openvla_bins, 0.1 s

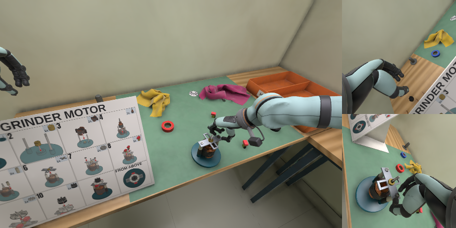R 173 85 520, 0 73 68, -78 -43 45, 9, tips 14 24 91, 14 55 92, 6 36 62. L -348 -63 321, -2 73 69, 22 67 -71, 23, tips 13 -22 104, 20 -57 105, 5 -57 106. Base. Camera 508, 2 -73 -69

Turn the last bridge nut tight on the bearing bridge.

127 128 128 129 105 107 30 128 128 128 128 128 128 128 128 128 128 128 128 128 128 128 72 128 128 128 128 128 128 128 128 128 128 128 128
